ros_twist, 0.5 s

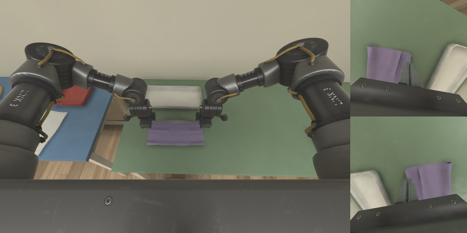R 483 -147 75, 23 0 -97, -97 0 -23, 2. L 481 143 76, 23 0 -97, 97 1 23, 2. Base. Head 0 57. Camera 120 0 698, 54 0 -84, 0 -100 0

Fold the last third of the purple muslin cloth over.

right_twist: {linear: {x: -0.086, y: -0.001, z: -0.029}, angular: {x: -0.01, y: -0.22, z: 0.00}}
right_gripper: {position: 0.004}
left_twist: {linear: {x: -0.087, y: 0.001, z: -0.031}, angular: {x: -0.01, y: -0.20, z: 0.00}}
left_gripper: {position: 0.004}
cmd_vel: {linear: {x: 0.000, y: 0.000}, angular: {z: 0.000}}
head: {pan: 0.00, tilt: 0.00}
